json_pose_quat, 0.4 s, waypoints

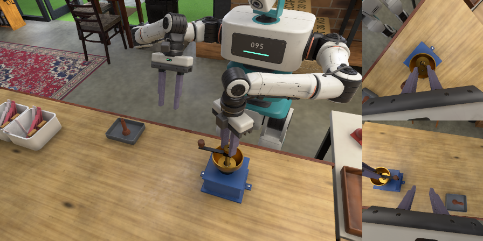R 509 -184 1160, 42 6 -91, 12 -99 0, 46. L 533 51 1073, 0 0 -100, 51 86 0, 30. Base. Camera 1032 211 1695, -60 -40 -69, -50 86 -7
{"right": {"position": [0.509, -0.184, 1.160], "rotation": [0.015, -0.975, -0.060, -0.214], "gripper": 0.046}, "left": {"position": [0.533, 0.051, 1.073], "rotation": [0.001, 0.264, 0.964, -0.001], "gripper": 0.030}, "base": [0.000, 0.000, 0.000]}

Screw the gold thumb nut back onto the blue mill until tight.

{"right": {"rotation": [0.014, -0.975, -0.061, -0.214]}, "left": {"rotation": [0.002, 0.237, 0.972, -0.001], "gripper": 0.040}}
